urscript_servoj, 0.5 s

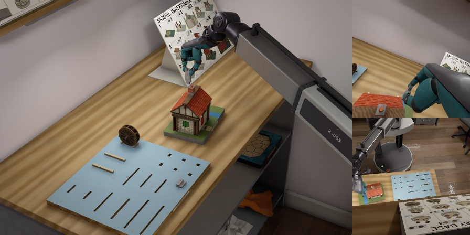R joints 43 102 260 19 -67 -10, 703 -505 1055, 12 18 -98, 85 -52 1, 1, tips 16 32 122, 16 63 122, 7 33 70, -8 28 64, -17 31 56. Torso joints 592. Base. Camera 345 1084 1954, 20 -80 -56, -97 -24 -2
servoj([0.7558, 1.7802, 0.260, 0.3310, -1.1738, -0.1688])
rq_move(252)
set_thumb([0.016, 0.032, 0.122])
set_index([0.016, 0.063, 0.122])
set_middle([0.007, 0.033, 0.070])
set_ring([-0.008, 0.028, 0.064])
set_little([-0.017, 0.031, 0.056])
set_torso([0.592])
set_base([0.000, 0.000, 0.0000])

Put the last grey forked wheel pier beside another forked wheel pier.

servoj([0.8769, 1.7557, 0.298, 0.5524, -1.3340, -0.5917])
rq_move(255)
set_thumb([0.018, 0.050, 0.115])
set_index([0.018, 0.047, 0.119])
set_ring([-0.008, 0.028, 0.063])
set_little([-0.016, 0.031, 0.057])
